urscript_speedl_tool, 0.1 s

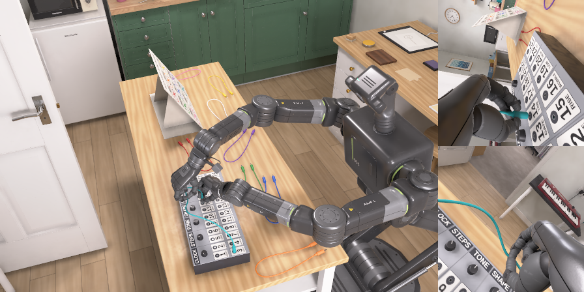R -179 1056 1017, 0 100 0, -88 0 -48, 0, tips 18 41 105, 20 49 106, 7 45 63, -10 43 56, -22 42 51. L -133 1124 1089, -63 78 6, 22 25 -94, 4, tips 15 -37 124, 25 -58 126, 6 -53 125, -10 -43 56, -22 -42 51. Base. Camera 1213, -4 63 78, 100 6 0

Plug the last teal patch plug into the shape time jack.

speedl(in_tool([0.000, 0.000, 0.000, 0.00, 0.00, 0.00]), a=5) # right
rq_move(255) # right
set_thumb([0.000, 0.000, 0.000]) # right
set_index([0.000, 0.000, 0.000]) # right
set_middle([0.000, 0.000, 0.000]) # right
set_ring([0.000, 0.000, 0.000]) # right
set_little([0.000, 0.000, 0.000]) # right
speedl(in_tool([-0.008, -0.011, -0.005, -0.24, -0.01, 0.19]), a=5) # left
rq_move(238) # left
set_thumb([0.000, 0.019, 0.001]) # left
set_index([0.001, -0.011, 0.001]) # left
set_middle([0.000, -0.022, -0.001]) # left
set_ring([0.000, 0.000, 0.000]) # left
set_little([0.000, 0.000, 0.000]) # left
set_base([0.000, 0.000, 0.00])
